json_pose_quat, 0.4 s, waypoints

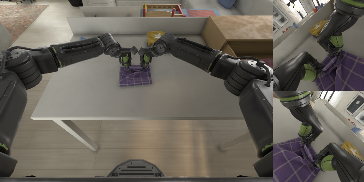R 633 -42 881, -3 7 -100, 88 48 1, 0, tips 15 44 124, 22 53 126, 3 50 124, -13 48 122, -28 51 110. L 633 48 881, -3 -8 -100, -95 31 0, 0, tips 15 -44 123, 23 -54 127, 3 -53 124, -13 -49 122, -28 -51 110. Base. Head 0 54. Camera 98 0 1376, 59 0 -81, 0 -100 0
{"right": {"position": [0.633, -0.042, 0.881], "rotation": [0.033, -0.511, -0.858, -0.023], "gripper": 0.000, "thumb": [0.015, 0.044, 0.124], "index": [0.022, 0.053, 0.126], "middle": [0.003, 0.050, 0.124], "ring": [-0.013, 0.048, 0.122], "little": [-0.028, 0.051, 0.110]}, "left": {"position": [0.633, 0.048, 0.881], "rotation": [0.035, 0.585, -0.810, 0.026], "gripper": 0.000, "thumb": [0.015, -0.044, 0.123], "index": [0.023, -0.054, 0.127], "middle": [0.003, -0.053, 0.124], "ring": [-0.013, -0.049, 0.122], "little": [-0.028, -0.051, 0.110]}, "base": [0.000, 0.000, 0.000], "head": [0.000, 0.942]}

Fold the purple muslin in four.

{"right": {"rotation": [0.033, -0.512, -0.858, -0.024], "gripper": 0.053, "thumb": [0.015, 0.011, 0.124], "index": [0.021, 0.080, 0.125], "middle": [0.004, 0.078, 0.125], "ring": [-0.012, 0.078, 0.122], "little": [-0.029, 0.079, 0.110]}, "left": {"position": [0.633, 0.049, 0.882], "gripper": 0.055, "thumb": [0.015, -0.012, 0.125], "index": [0.020, -0.081, 0.125], "middle": [0.004, -0.080, 0.125], "ring": [-0.013, -0.079, 0.122], "little": [-0.028, -0.081, 0.110]}, "base": [0.001, 0.000, 0.000]}
